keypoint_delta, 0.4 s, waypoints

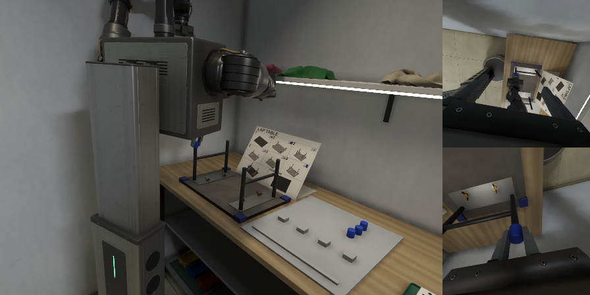R -105 359 1240, -22 94 26, -77 0 -63, 26. L -201 -71 1340, 0 100 0, 83 0 55, 110. Base. Camera 573, 2 29 96, 100 -6 0

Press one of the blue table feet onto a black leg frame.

R501511500480500483519500515 L500500500 B500500500
